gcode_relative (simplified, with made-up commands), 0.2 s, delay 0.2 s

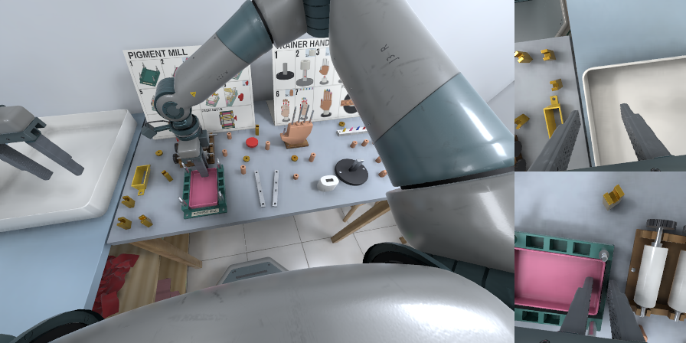R 493 101 25, 0 0 -100, 100 -2 0, 23. L 461 426 146, 0 0 -100, 0 100 0, 62. Camera 126 -11 500, 56 -11 -82, -19 -98 0

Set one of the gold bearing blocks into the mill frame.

T1 G91 G1 X-0.2 Y0.1 Z28.5
T2 G91 G1 X-30.6 Y-28.8 Z-13.0 A0.4 B3.0 C-3.2 S55.8
